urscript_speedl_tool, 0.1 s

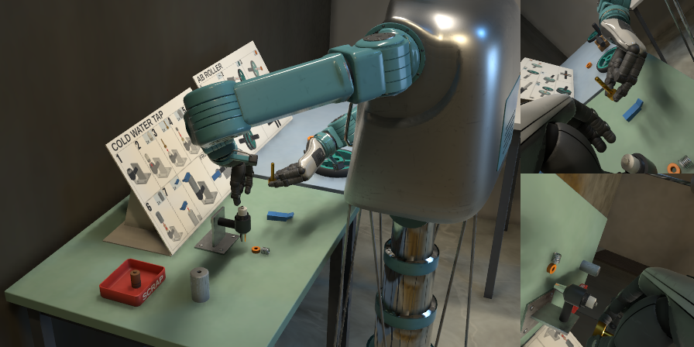R 27 745 1473, -91 41 4, -6 -4 -100, 6, tips 16 31 124, 16 61 125, 6 45 63. L -50 733 1381, 2 100 1, -30 2 -95, 38, tips 15 -20 124, 21 -74 125, 4 -73 125. Base. Camera 886, 0 44 90, 100 1 0

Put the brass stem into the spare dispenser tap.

speedl(in_tool([-0.026, 0.048, 0.026, 0.06, 0.00, -0.02]), a=5) # right
rq_move(255) # right
set_thumb([0.000, 0.000, 0.000]) # right
set_index([0.000, 0.000, 0.000]) # right
set_middle([0.000, 0.000, 0.000]) # right
speedl(in_tool([-0.022, 0.193, -0.055, -0.01, -0.01, 0.07]), a=5) # left
rq_move(118) # left
set_thumb([0.000, 0.000, 0.000]) # left
set_index([0.000, 0.000, 0.000]) # left
set_middle([0.000, 0.000, 0.000]) # left
set_base([0.000, 0.000, 0.00])
